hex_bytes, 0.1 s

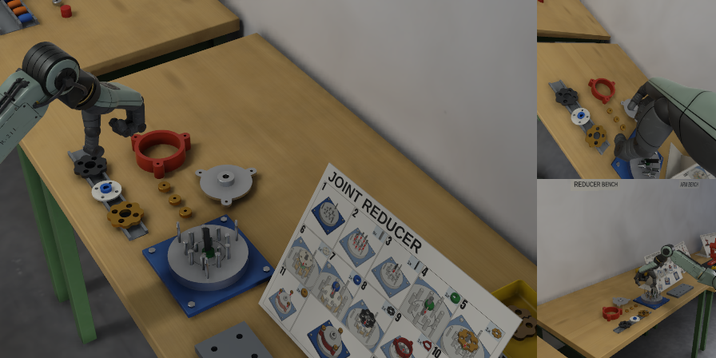R -288 951 1201, -1 100 -1, 61 1 79, 38, tips 20 17 139, 20 95 140, 8 52 89, -13 48 79. Base. Camera 1975, 0 66 76, 100 0 0

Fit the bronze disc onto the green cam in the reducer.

8048028F4800800800AA6800800800800800800800800800800800800800800800
